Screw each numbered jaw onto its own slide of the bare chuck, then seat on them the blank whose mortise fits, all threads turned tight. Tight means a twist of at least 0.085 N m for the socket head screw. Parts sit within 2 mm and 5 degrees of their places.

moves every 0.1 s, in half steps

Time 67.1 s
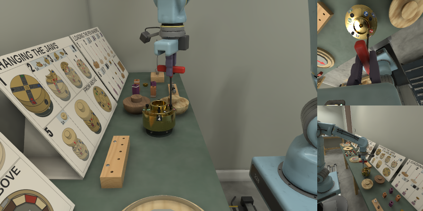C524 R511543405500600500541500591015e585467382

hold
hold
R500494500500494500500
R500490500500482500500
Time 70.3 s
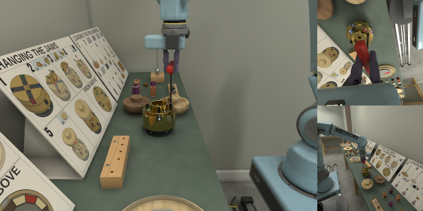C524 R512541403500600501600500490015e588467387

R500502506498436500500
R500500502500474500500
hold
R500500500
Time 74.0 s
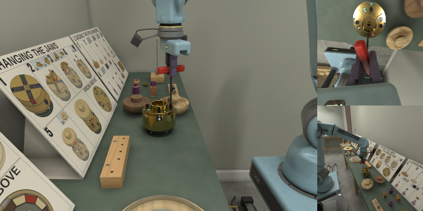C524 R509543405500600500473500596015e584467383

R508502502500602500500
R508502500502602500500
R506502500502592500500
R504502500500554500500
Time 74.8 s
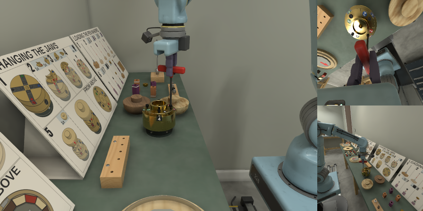C524 R511543405500600499543501590015e585467381

R500490502502482498500
R498488502502450500500
R496492502500420500500
R492496500500404500500
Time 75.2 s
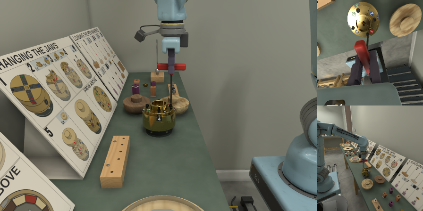C524 R510541406500600500501500600015e585467381

R492498498500398500500e497502512
R494500496500398500500
R494500498500398498500
R494500496500398498500
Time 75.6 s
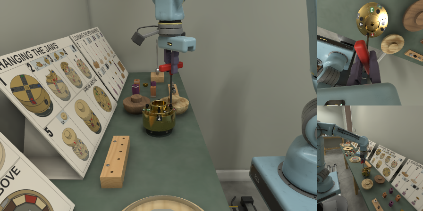C524 R509541405500600500431500572015e584467383

R496500496500398500500
R498500494500396500500
R498500492500396500500
R498500494500398498500
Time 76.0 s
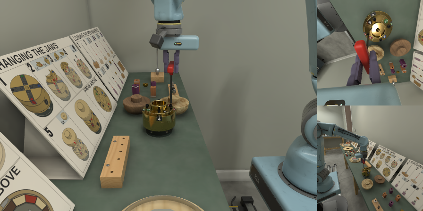C524 R508541404500600500400500504015e584467384

R500500494500398498500
R502500494500398500500
R504498494500396500500
R504498494500398500500
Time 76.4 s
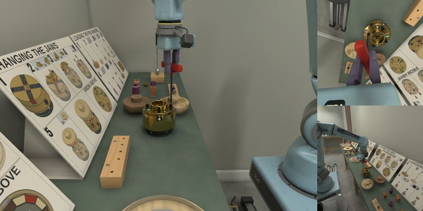C524 R509541402500600500425500434015e585467384

R504500494500398500500
R506500498500400500500
R506500498500400500500e508498508
R506500498500402500500
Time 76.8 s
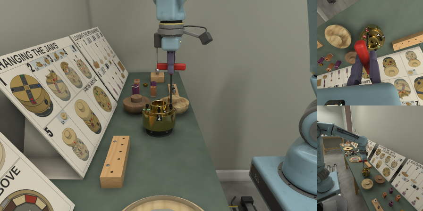C524 R510541402500600500491500400015e586467385

R506500500500402500500
R506498500500400500500
R506500502500402500500
R504500502500404500500
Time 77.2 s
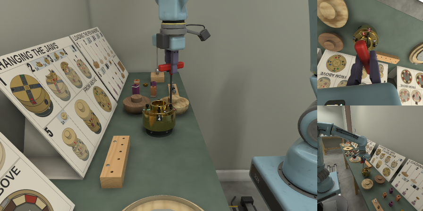C524 R511541402500600500560500420015e587467385

R504500504500402500500
R504500506500402500500
R504500506500400500500
R502500506500402500500
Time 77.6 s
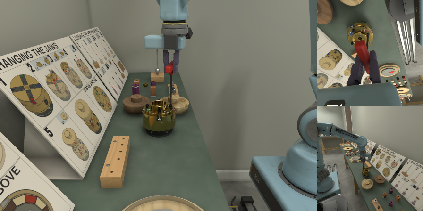C524 R512541403500600500598500481015e588467386

R500502506498404500500
R500502504498436500500
R500502502500474500500
hold
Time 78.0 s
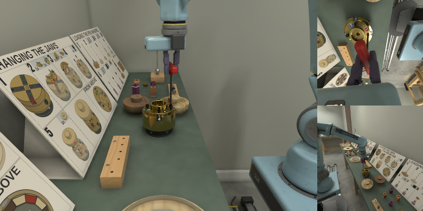C524 R512542404500600500598500520015e588467387

hold
R500506500
R500512500500502500500
R500508500500512500500
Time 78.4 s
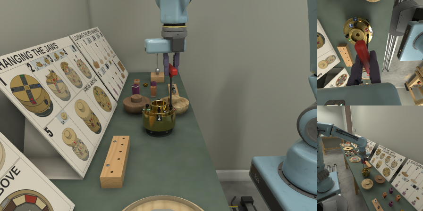C524 R512543404500600500598500518015e588467387

R500502498500526500500
R500500496500556500500
R498500496500582500500
R498500494500594500500
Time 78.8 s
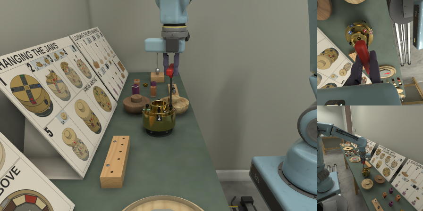C524 R512543403500600500596500472015e587467386

R496500494500598500500
R496500494502598500500
R494500496502596500500
R494500498500596500500e498502504
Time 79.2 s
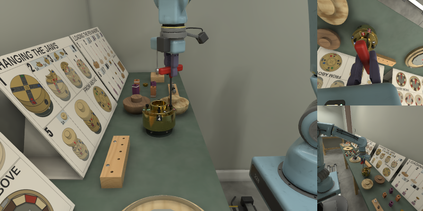C524 R511543402500600500553500415015e587467385

R494500500500598502500
R494500500500596502500
R494500500502598500500
R492500502500600500500
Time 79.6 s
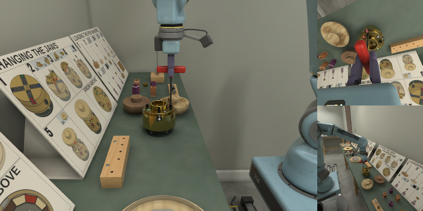C524 R510543402500600500482500402015e586467385

R494500502500600500500
R494500504500602500500
R494500504500602500500
R496500506500602500500
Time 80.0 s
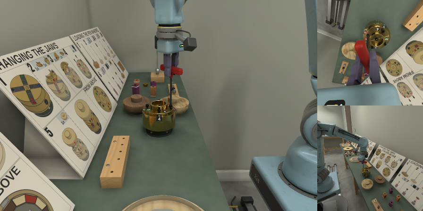C524 R508543402500600500419500441015e584467384

R496500506500602500500
R498500506500602500500
R500500506500600500500
R502500506500602500500
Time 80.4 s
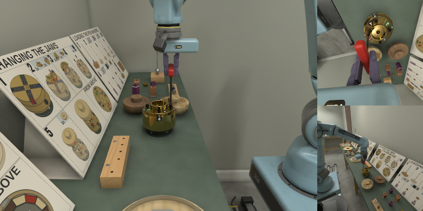C524 R508543404500600500401500513015e583468384

R502502506500600500500
R502502506500600500500
R504502506500600500500
R506502504500602500500
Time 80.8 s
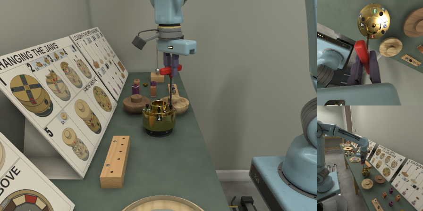C524 R509543405500600500437500578015e583467383

R506502504500602500500
R506502502500602500500e506498502
R506502500500600500500
R508502500500602500500
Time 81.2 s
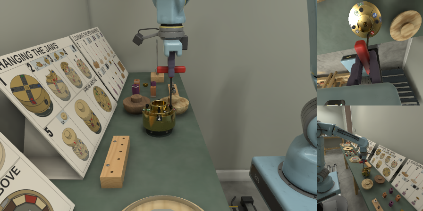C524 R510543405500600500508500600015e584467383

R506502498500596500500
R504502498500558500500
R502502500500522500500
R500502500
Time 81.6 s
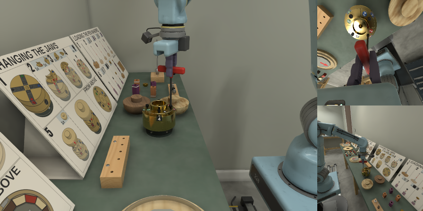C524 R511543405500600500544500590015e585467382

hold
R500500500
R500496500500492500500
R498490500500480500500
R496488500500450500500
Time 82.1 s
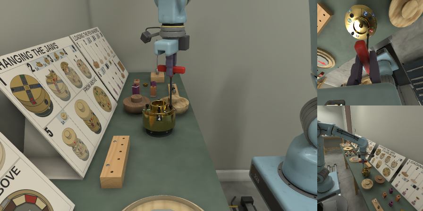C524 R511543405500600500537500593015e585467382

R494492500500420500500
R494498502500404500500
R494498502500400500500
R494500498500398500500
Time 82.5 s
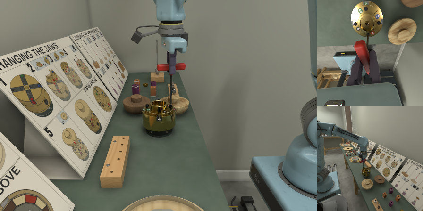C524 R509542405500600500472500596015e584467382

R494500496500398500500
R494500496500398500500
R496500496500398500500
R498500494502396500500
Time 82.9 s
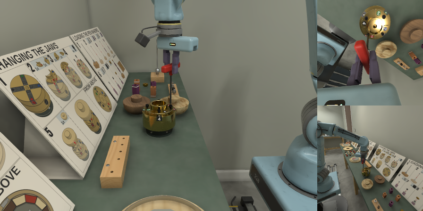C524 R508542404500600499413500549015e584467383

R498498494502398500500
R498498494500398498500
R500500494500398498500
R502500494500398500500
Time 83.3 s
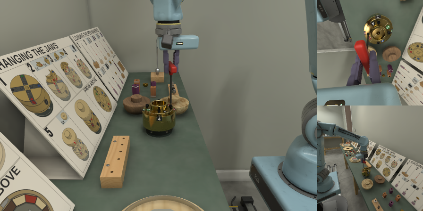C524 R508542403501600500403501475015e584467383

R504500494500398500500e508500508
R504500494500398500500
R504500496500398500500
R504498496500398500500
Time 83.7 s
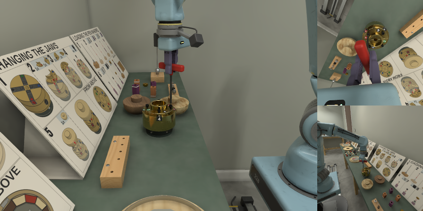C524 R509542402500600500447500415015e585467385

R506500498500402500500
R508500498500402500500
R506498500500402500500
R506500502500400500500
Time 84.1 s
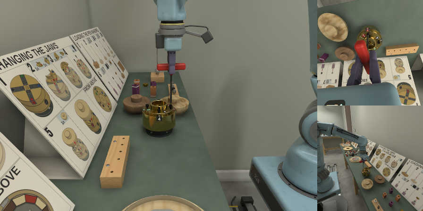C524 R510541402500600500519500402015e587467384

R506500502500402500500
R506500502500402500500
R504500504500402500500
R504500506500402500500
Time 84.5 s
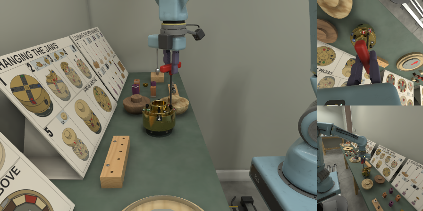C524 R511542402500600500580500440015e587467385

R504500506500402500500
R502500506498402500500
R500502506498406500500e501500514
R500502504500436500500
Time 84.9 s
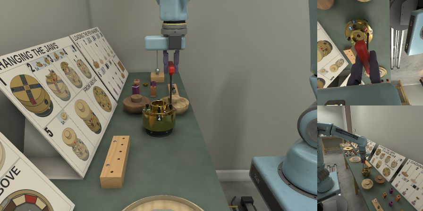C524 R512542404500600500600500508015e588467386

R500502502500474500500
hold
hold
R500506500
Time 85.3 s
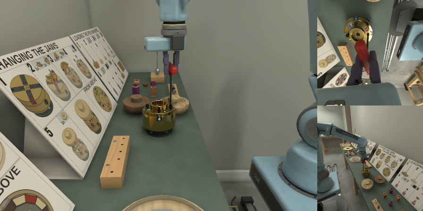C524 R512542404500600500598500520015e588467387

R500510500500502500500
R500508500500512500500
R500502498500526500500
R500500496500556500500
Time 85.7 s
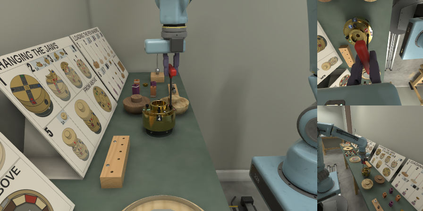C524 R512543404500600500599500510015e587467387

R500500494500582500500
R498500494500594500500
R496500494500596500500
R496500494500596500500
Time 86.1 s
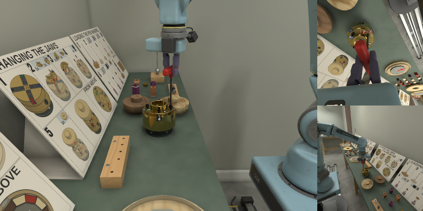C524 R511543402500600500585499447015e587467386

R496500496500596500500
R494500496500596500500
R494500498500598500500
R494500500500598500500
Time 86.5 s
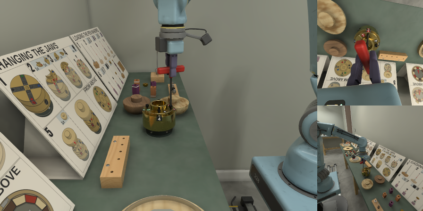C524 R510544402500600500527500404015e586467385

R494500500500598500500
R492500502500600500500
R494500502502602500500
R494500504500602500500
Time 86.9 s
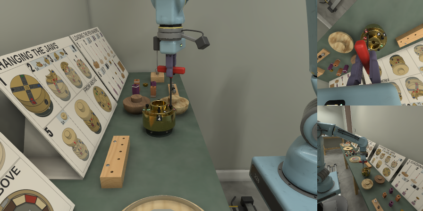C524 R509544402500600500463500407015e585467384

R494500506500600500500
R496500506500602500500
R498500506502600500500
R498500506500600500500e500502504
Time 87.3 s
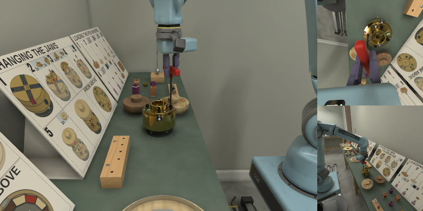C524 R508544403500600500406500466015e584467383

R500500508500602500500
R500500508500602500500
R502500506500602500500
R502500506500602500500
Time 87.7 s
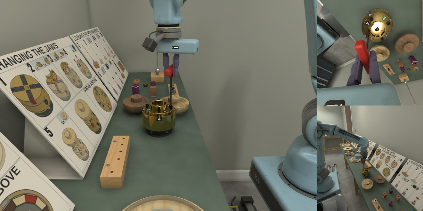C524 R508544404500600500405500532015e583468384

R504500506500600502500
R506500504500600500500
R506502504500600500500
R506502502500600500500
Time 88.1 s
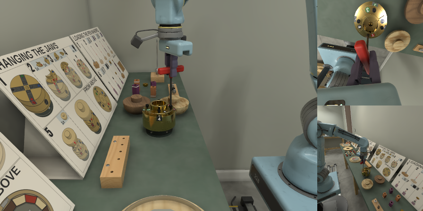C524 R509544405500600500462500592015e584467382

R506502500502602500500
R506502500502602500500
R506502500500594500500
R504502500500560500500
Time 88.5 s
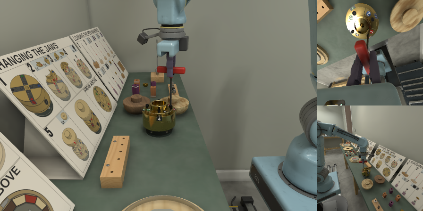C524 R510544405500600500534500594015e584467381

hold
hold
R500502500500500500500
hold
R500500500
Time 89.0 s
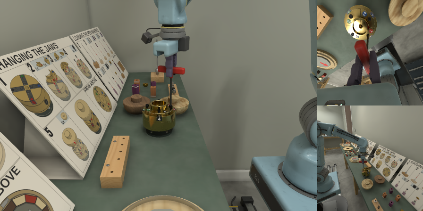C524 R511544405500600500543500590015e584467381

R500494500500494500500
R498490500500482500500
R496488500500450500500
R494494502502418500500
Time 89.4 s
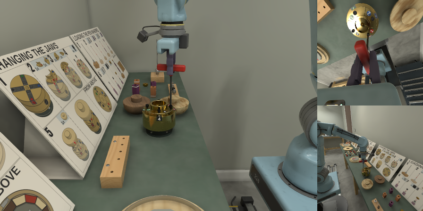C524 R510542405500600500518500598015e585467381

R494498502500404500500
R494498500500402500500
R494500498500398500500
R494500496500396500500
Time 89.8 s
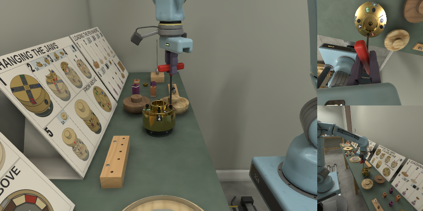C524 R509542405500600500446500584015e584467382

R494500496500398498500e497500512
R496500496500398498500
R498500496500400500500
R498498492500398500500
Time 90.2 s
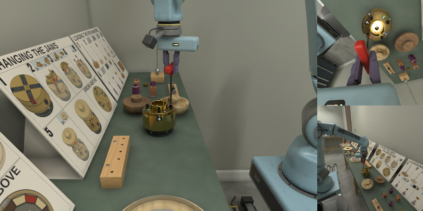C524 R508542404500600500406500533015e584467383

R500498492500396500500
R500500494500398500500
R502500494500398500500
R502500494500398500500
